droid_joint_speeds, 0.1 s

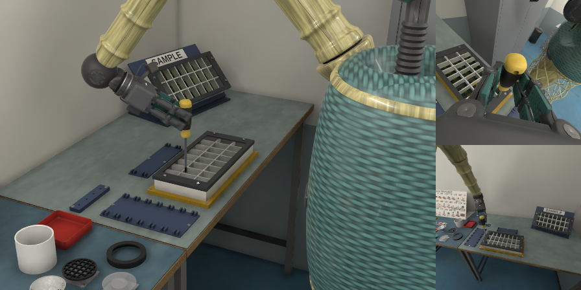R joints 142 5 0 107 -20 -92 -10, 542 -319 235, -80 -27 -54, -33 94 2, 32. Torso joints 594. Base. Camera 185 1009 790, 17 -89 -42, -98 -20 2

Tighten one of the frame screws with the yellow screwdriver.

[0.25, -0.19, 0.25, 0.51, -0.62, 0.38, -0.29, 1.00, 0.000, 0.000, 0.000, 0.00]
